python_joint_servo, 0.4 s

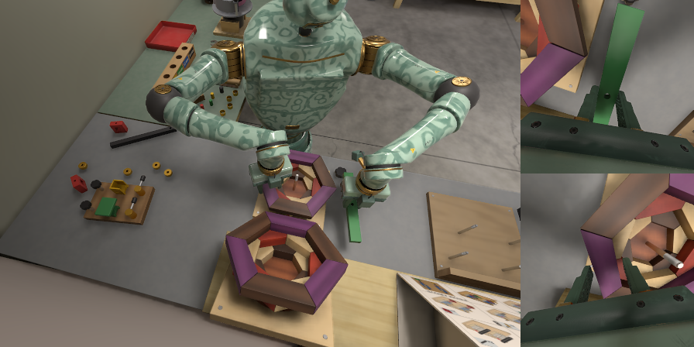R joints 120 32 -100 103 135 -102 87, 508 -121 113, 0 1 -100, -25 97 1, 50. L joints 121 25 -106 85 136 -99 81, 574 120 109, 1 -1 -100, 12 99 -1, 29. Torso joints 210. Base. Camera 852 -160 790, -50 2 -87, 4 100 -1
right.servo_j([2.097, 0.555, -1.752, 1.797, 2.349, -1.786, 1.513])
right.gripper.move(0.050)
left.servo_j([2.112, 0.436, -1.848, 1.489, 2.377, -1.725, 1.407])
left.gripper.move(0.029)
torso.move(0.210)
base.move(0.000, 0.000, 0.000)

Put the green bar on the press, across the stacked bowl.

right.servo_j([2.182, 0.621, -1.744, 1.757, 2.470, -1.894, 1.437])
left.servo_j([2.183, 0.333, -1.730, 1.441, 2.532, -1.914, 1.151])
left.gripper.move(0.001)
